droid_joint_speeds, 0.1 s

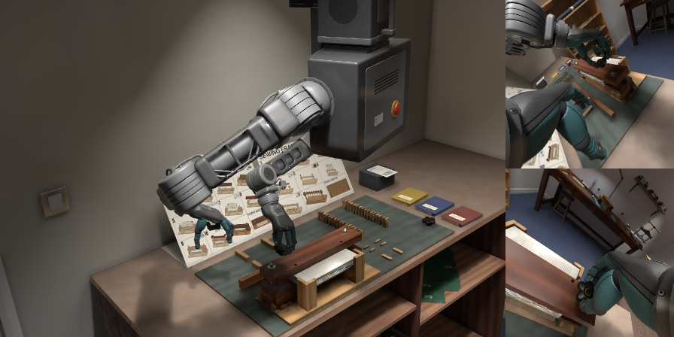R joints 41 4 -92 94 75 -71 -76, 163 154 194, 3 10 -99, -93 36 1, 34, tips 15 22 124, 24 71 125, 6 71 125, -10 43 56. L joints 44 60 -76 99 103 -69 -99, 362 245 201, 0 0 -100, 58 81 0, 87, tips 15 4 124, 23 -97 126, 6 -98 125, -10 -40 66. Torso joints 756. Base. Camera -661 1316 1059, 57 -72 -39, -80 -60 -6

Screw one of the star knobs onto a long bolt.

[-0.06, -0.18, 0.05, -0.30, -0.06, 0.15, 0.03, 0.80, 0.000, 0.000, 0.000, 0.000, 0.000, 0.000, 0.000, 0.000, 0.000, 0.000, 0.000, 0.000, 0.00, 0.00, 0.00, 0.00, 0.00, -0.01, 0.00, 0.10, 0.000, 0.000, 0.000, 0.000, 0.000, 0.000, 0.000, 0.000, 0.000, 0.000, 0.000, 0.000, 0.000, 0.000, 0.000, 0.00]
